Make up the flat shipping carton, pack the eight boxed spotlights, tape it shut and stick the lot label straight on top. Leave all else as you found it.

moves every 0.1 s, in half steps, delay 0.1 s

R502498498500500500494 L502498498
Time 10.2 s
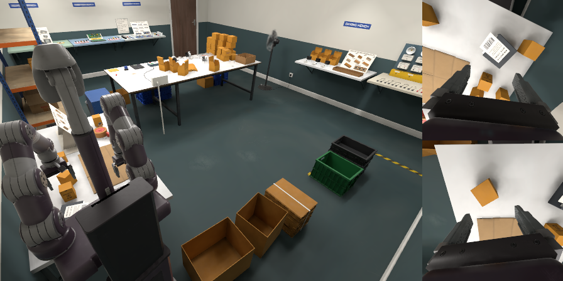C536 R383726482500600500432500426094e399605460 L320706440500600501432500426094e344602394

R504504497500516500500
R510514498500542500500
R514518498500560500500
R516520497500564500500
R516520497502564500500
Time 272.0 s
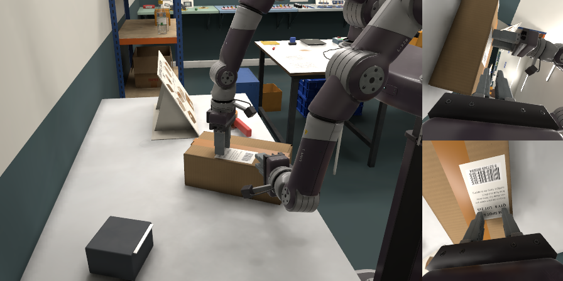C525 R509628505500600500464500407040e544511515 L533619473476514596496401514016e570547424

R547516484
R522528495
R506520500
R504508502
R504494502
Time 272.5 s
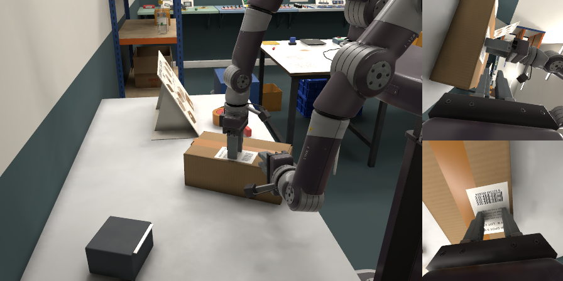C525 R518630502499600500464500407040e546510512 L534618472477514596496401513016e570545423

R511480498
R532480488
R555494481
R545514485
R522524492
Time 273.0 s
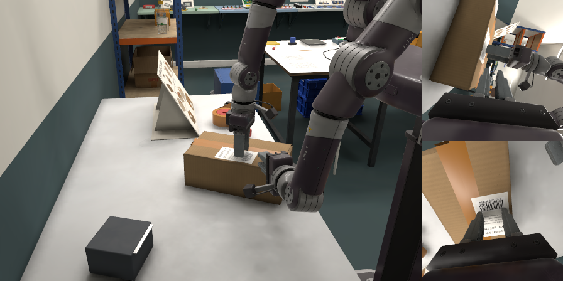C525 R524628499500600500464500407040e549506509 L534618472477514596496401513016e570545423

R507518499
R503508503
R504494502
R506474500 L502494499
R503446500 L504476489
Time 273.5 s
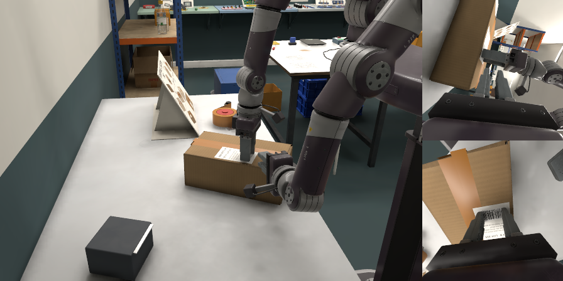C525 R527630498500600500464500407040e550508508 L534618472477514596496401513016e570546423

R501426502500500500540 L509456479501500502540
R500418503 L510446475501500502540
R498420501 L509448474500502500540
R498420501 L509454477500502500525
R498426501 L506464479
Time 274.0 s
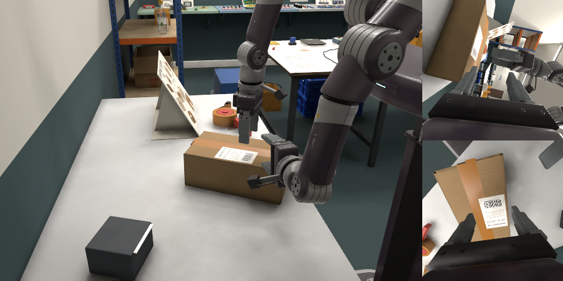C525 R527612498500600500464500407080e556492510 L535608466476514596496401513065e571536419

R501452502 L504478489
hold
hold
hold
hold
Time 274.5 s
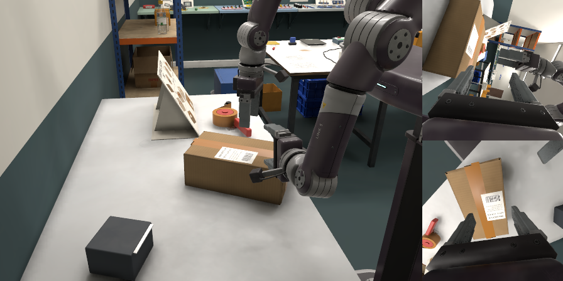C525 R527602498500600500464500407080e560485512 L536603463477514596497401513080e572531417

R501498502
L504498502
R501498504 L505498503
L503498503
R501498502
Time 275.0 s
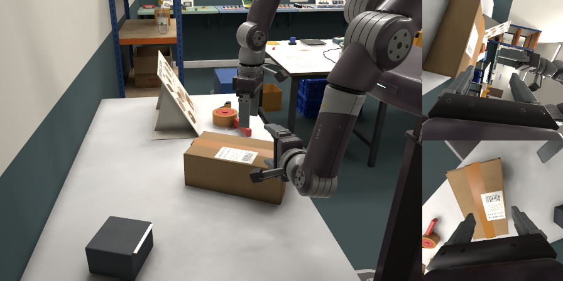C525 R527601498500600500464500407080e560485512 L536603463477514596497401513080e573531417

hold
hold
hold
hold
hold
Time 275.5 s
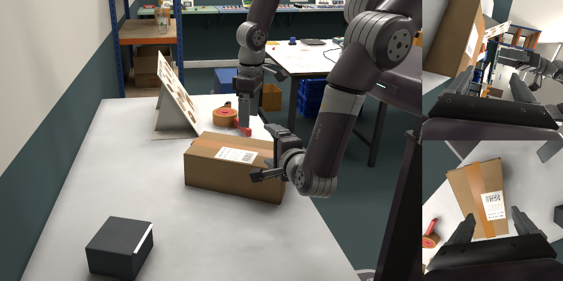C525 R527601498500600500464500407080e560485512 L536603464477514596497401513080e572531418

hold
hold
hold
hold
hold
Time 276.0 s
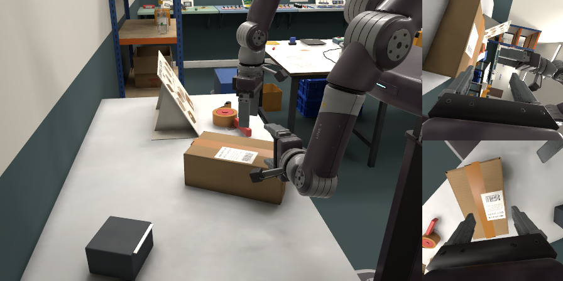C525 R527601498500600500464500407080e560485512 L536603464477514596497401513080e572531418

done
